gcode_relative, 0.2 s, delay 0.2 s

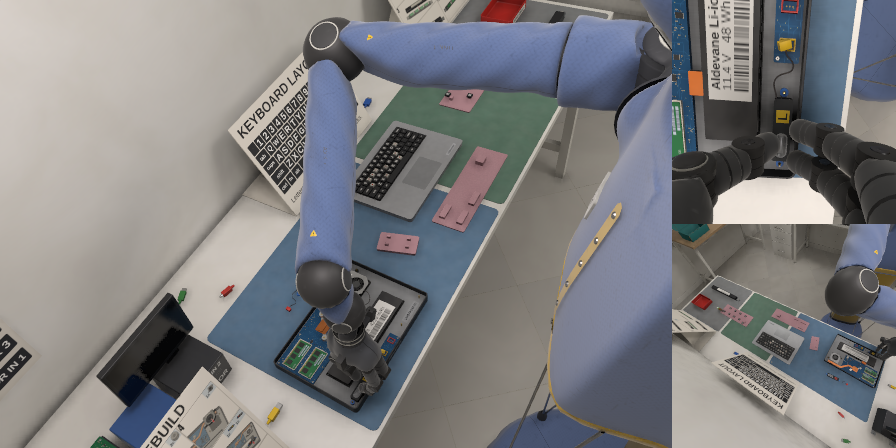R 517 104 63, 0 0 -100, -98 21 0, 6, tips 0 -15 177, 15 14 178, -15 13 178. Base. Camera 207 581 1239, 33 -55 -77, -92 -35 -14

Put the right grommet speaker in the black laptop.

G91 G1 X1.2 Y-0.8 Z12.1 A0.0 B0.0 C0.0 S10.2
M100 (thumb) 0.0 -2.1 0.0
M100 (index) 0.0 1.8 -0.5
M100 (middle) 0.0 2.1 0.0
